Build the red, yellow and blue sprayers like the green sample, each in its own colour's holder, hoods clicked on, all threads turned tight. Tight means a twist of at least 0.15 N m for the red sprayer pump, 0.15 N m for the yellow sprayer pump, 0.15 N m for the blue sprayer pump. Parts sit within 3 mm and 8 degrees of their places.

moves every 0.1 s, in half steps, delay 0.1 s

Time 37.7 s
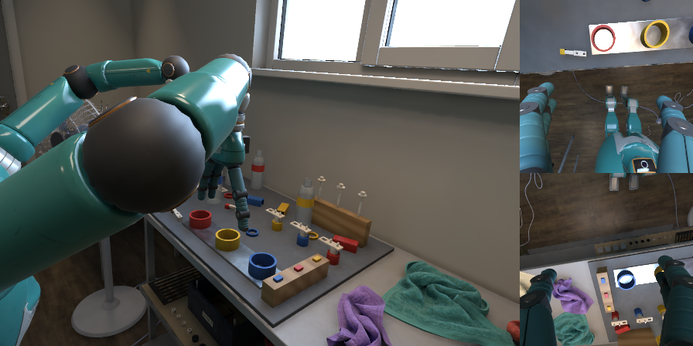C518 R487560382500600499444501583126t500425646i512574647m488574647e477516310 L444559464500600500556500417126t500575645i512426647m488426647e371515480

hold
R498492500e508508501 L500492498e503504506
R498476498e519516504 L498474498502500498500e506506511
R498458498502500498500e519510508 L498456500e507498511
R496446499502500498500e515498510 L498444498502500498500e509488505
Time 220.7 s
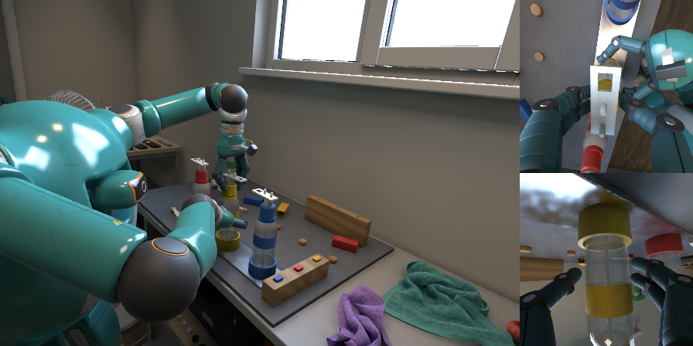C518 R484602447521553582403500525063t500459645i512540646m488540646e474558326 L485574449502600502443502418027t500522645i512480647m488477647e463520520

L500500500500382498500
L502502500500384500500e499488496
L502500500500382500500
L502498500500382498500
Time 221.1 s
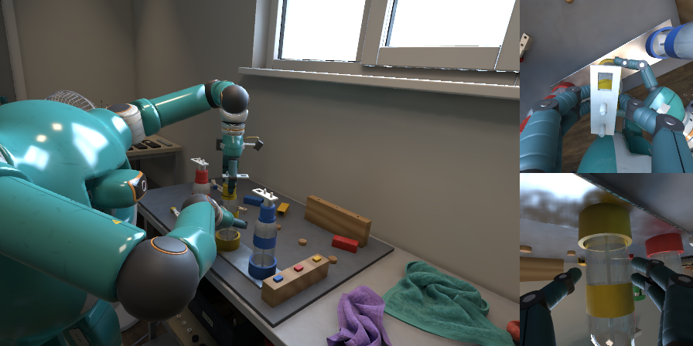C518 R484602447521553582403500525063t500459645i512540646m488540646e474558326 L485574449500600503527503404027t500522645i512480647m488477647e462518519

L500500500500382498500
L500500500500382500500e494484499
L502500500500384500500
L502498500502384498500
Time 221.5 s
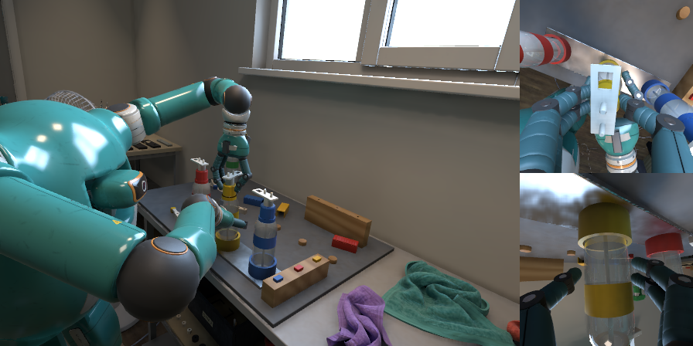C518 R484602447521553582403500525063t500459645i512540646m488540646e474558326 L485574449498600502592503461027t500522645i512480647m488477647e461515519

L500500502500382498500
L500500502500382498500e490488503
L500500502500382500500
L500500500500384500500
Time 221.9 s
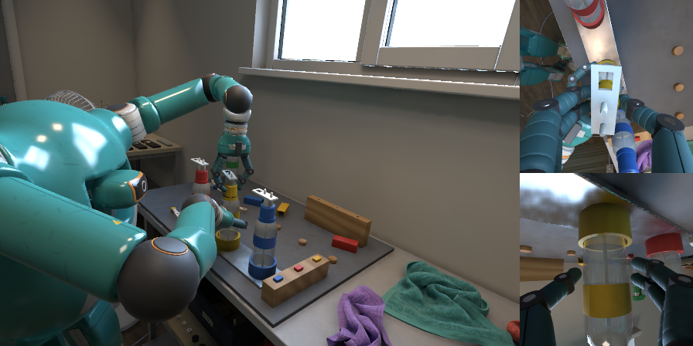C518 R484602447521553582403500525063t500459645i512540646m488540646e474558326 L485574449498600500588502547027t500522645i512480647m488477647e460513519

L500500500500384498500e488484504
Rt500504500i500496500m500496500 L498500500502392498500
Rt500505500i500495500m500495500 L498502502502432500500
Rt500505500i500495500m500495500 L500506500500476500500
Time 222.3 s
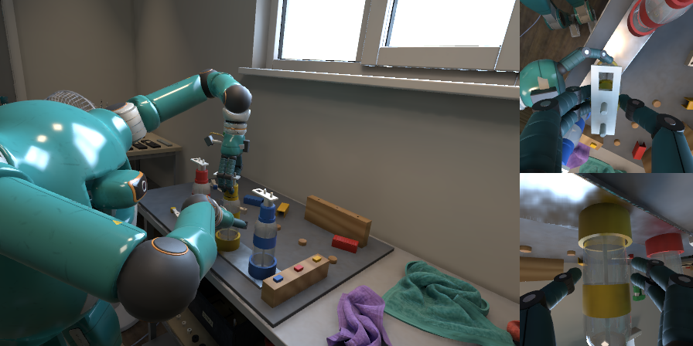C518 R484602447521553582403500525062t500459645i512539646m488539646e474558326 L485574449499600498522502598027t500522645i512480647m488477647e458510520

Rt500505500i500495500m500495500 Lt500473488i500521492m500526490
Rt500505500i500495500m500495500 L500504502t500478491i500517494m500522492
Rt500499500i500499500m500495500 Lt500475489i500519492m500524490
Rt500503500i500498500m500499500 Lt500472487i500522491m500526489
